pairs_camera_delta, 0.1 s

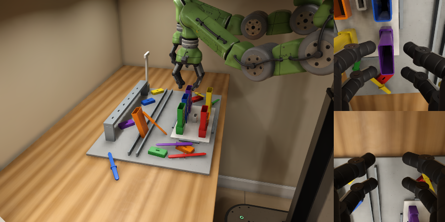R 73 -224 1235, 0 87 49, 97 11 -21, 32, tips 18 -24 147, 18 24 146, -18 24 147, -18 -24 147. L 82 -103 1029, -1 87 49, -95 -17 28, 33, tips 18 24 147, 18 -24 147, -18 -24 146, -18 24 147. Base. Camera 549, 0 -87 -49

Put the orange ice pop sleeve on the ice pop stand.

R: position x=+0 y=+0 z=+0 rotation rx=+0.1 ry=+0.0 rz=+0.0 grip=+1 thumb thumb_x=+0 thumb_y=+0 thumb_z=+0 index index_x=+0 index_y=+0 index_z=+0 middle middle_x=+0 middle_y=+0 middle_z=+0 ring ring_x=+0 ring_y=+0 ring_z=+0 | L: position x=-26 y=+3 z=-40 rotation rx=-0.7 ry=+14.1 rz=+8.9 grip=-1 thumb thumb_x=+0 thumb_y=+0 thumb_z=+0 index index_x=+0 index_y=+0 index_z=+0 middle middle_x=+0 middle_y=+0 middle_z=+0 ring ring_x=+0 ring_y=+0 ring_z=+0 | base forward=+0 left=+0 turn_left=+0.0
